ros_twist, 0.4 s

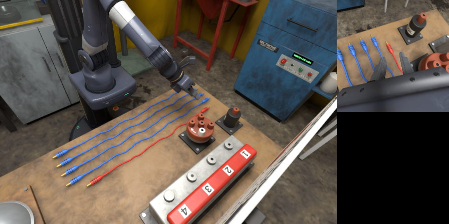R 533 212 107, 44 51 -74, 90 -25 36, 34. Base. Camera 886 -295 661, -47 48 -74, 66 75 7

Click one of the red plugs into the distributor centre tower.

twist: {linear: {x: 0.019, y: 0.035, z: -0.025}, angular: {x: 0.63, y: 0.35, z: -0.17}}
gripper: {position: 0.034}
cmd_vel: {linear: {x: 0.000, y: 0.000}, angular: {z: 0.000}}
